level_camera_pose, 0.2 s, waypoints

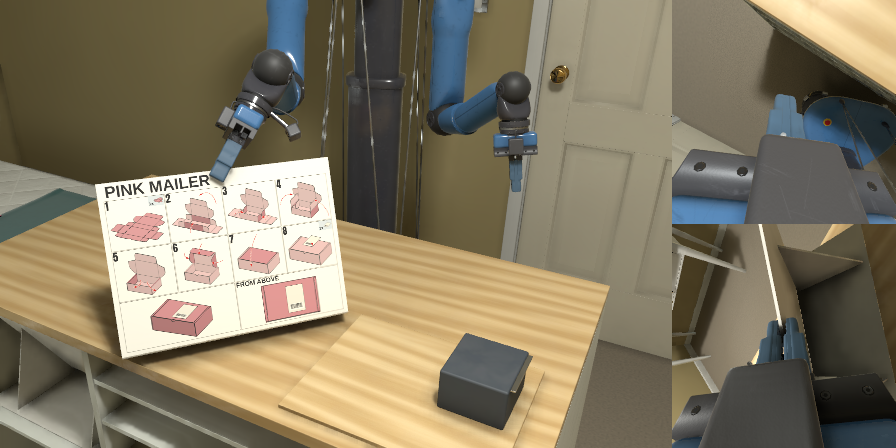R -209 435 1099, -41 71 -57, -28 49 82, 7. L 421 584 1407, 9 97 -24, -98 13 17, 0. Base. Camera 737, 0 44 90, 100 0 0
R448609525459571443472549582007 L605646602509597476402513517000 B500500500

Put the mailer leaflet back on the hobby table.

R447609525459571443472550582000 L604646602509597476402514517000 B500507513
